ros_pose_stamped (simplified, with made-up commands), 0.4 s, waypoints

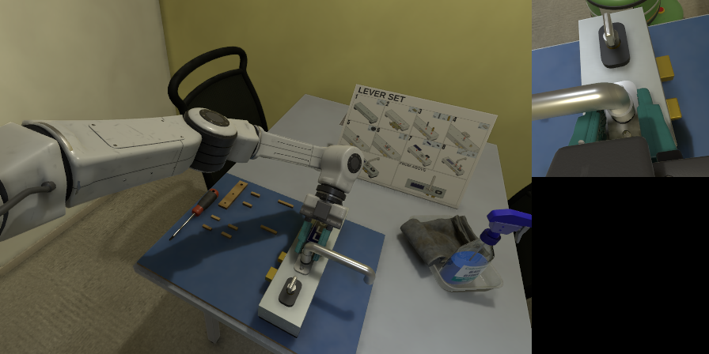R 554 -416 859, -65 38 -66, 51 86 -1, 33. Base. Camera 165 -265 1415, 76 -8 -65, -5 -100 6
pose: {position: {x: 0.5538, y: -0.4158, z: 0.8591}, orientation: {x: -0.241, y: -0.878, z: -0.107, w: 0.401}}
gripper: {position: 0.0327}
base: {forward: 0.0000, left: 0.0000, turn_left: 0.000}

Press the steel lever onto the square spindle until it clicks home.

pose: {position: {x: 0.5618, y: -0.4211, z: 0.8679}, orientation: {x: -0.241, y: -0.877, z: -0.107, w: 0.401}}
base: {forward: 0.0000, left: 0.0001, turn_left: 0.001}
